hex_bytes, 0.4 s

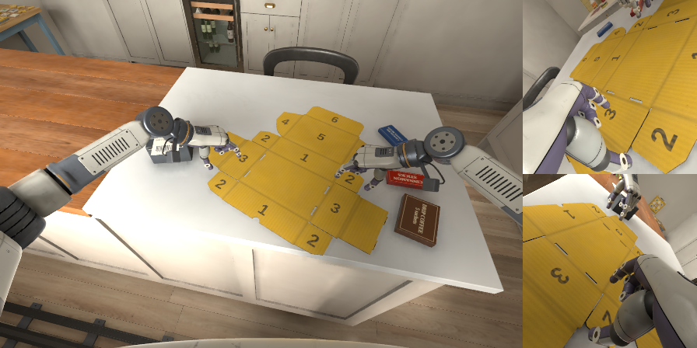R 252 548 405, -20 98 7, -92 -21 33, 49, tips 15 4 125, 15 91 126, 6 44 74, -10 40 66, -21 40 59. L -110 549 482, 20 98 7, -92 21 -34, 51, tips 15 -2 125, 15 -92 126, 6 -44 74, -10 -40 66, -21 -39 60. Base. Head 0 52. Camera 592, 0 79 62, 100 0 0

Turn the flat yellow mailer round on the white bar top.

8017F880C80080080078380080080080080080080080080080080080080080080080080080080080080078D800800800800800800800800800800800800800800800800800800800800
